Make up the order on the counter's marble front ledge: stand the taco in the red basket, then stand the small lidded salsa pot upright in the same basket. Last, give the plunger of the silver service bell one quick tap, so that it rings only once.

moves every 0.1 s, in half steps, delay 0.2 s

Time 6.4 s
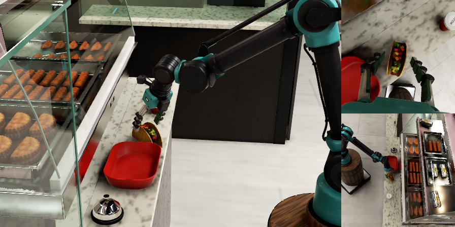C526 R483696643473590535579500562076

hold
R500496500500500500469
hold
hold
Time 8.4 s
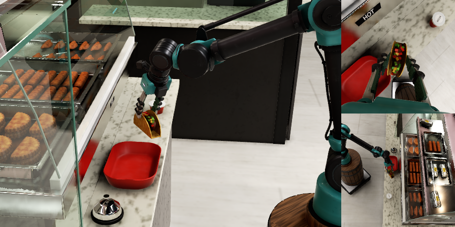C526 R483680635478590539588501548046

R474496415498534502500
R474496415498534502500
R474496415498534502500
R475500419498534502500
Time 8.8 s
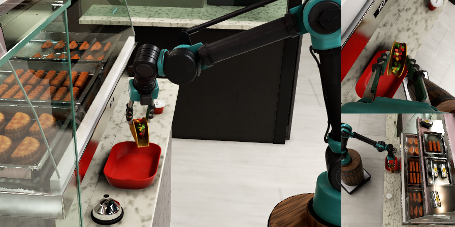C526 R478679619487590543596501526046

R477504429498530500500
R479506441500526500500
R486506460500518500500
R493502475498512500500
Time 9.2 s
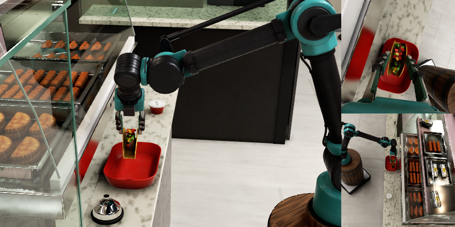C526 R472679602497590544600502502046

R497500486
R499498492498504500500
hold
R502496500
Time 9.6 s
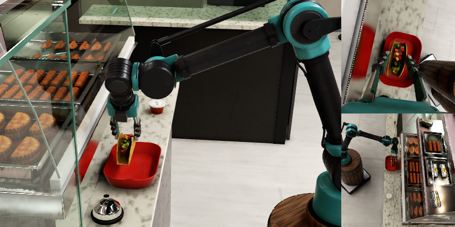C526 R470681595502590544600502492046

hold
hold
hold
hold
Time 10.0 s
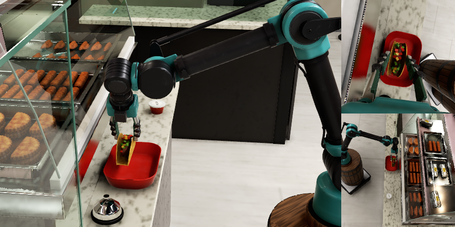C526 R470681595502590543600502491046

hold
R504496501
hold
hold
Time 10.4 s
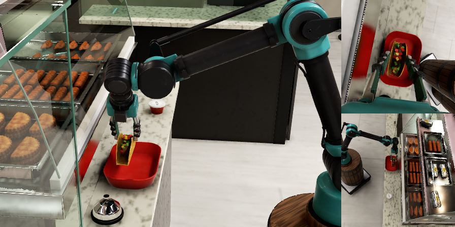C526 R470681595502590543600502491046

hold
R496516501
R490534502
R490542502
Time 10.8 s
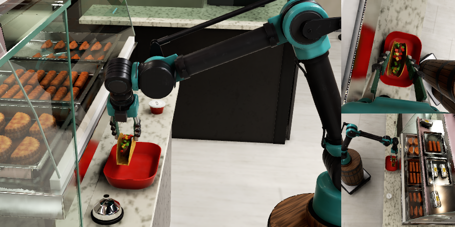C526 R470681595502590543600502491046

R494542501
R498536500
R500528500
R504518499
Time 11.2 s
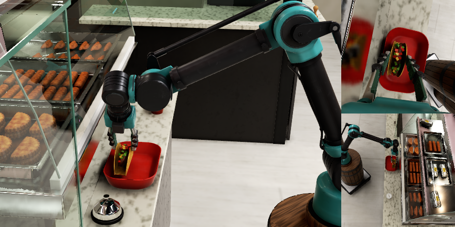C526 R468690595502590544600502491046

R502510500
R502504500
hold
hold
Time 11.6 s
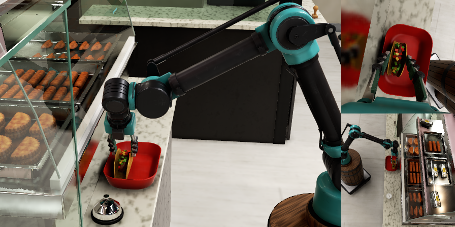C526 R467695595502590544600502491046

R504498499500500500513
hold
hold
hold
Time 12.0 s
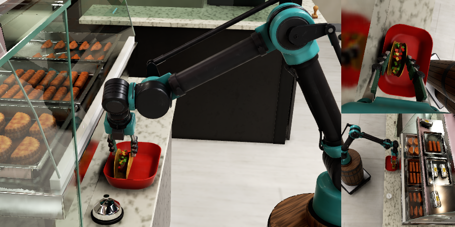C526 R467695595502590544600502491046

hold
hold
R502482498500498502500
R502458489
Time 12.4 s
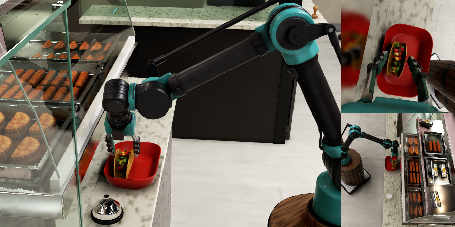C526 R468695595502590544600502491060

R507442493500494500500
R512442512502486500500
R524456542502480500500
R534476573500474500500
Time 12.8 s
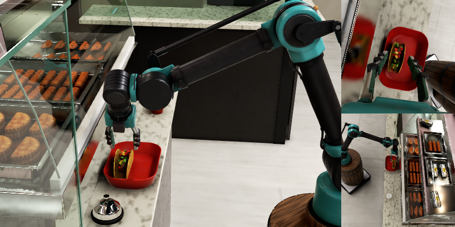C526 R468687594500590544600502495059

R540488594500468502500
R543492602502466502500
R544492604502466502500
R542492604502466500500
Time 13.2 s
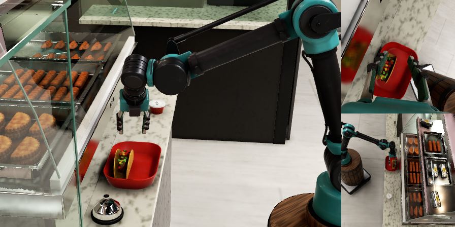C526 R475682610491590543599503515060

R542492604502466500500
R540494605504464501500
R538496605504464501500
R538496605504466499500
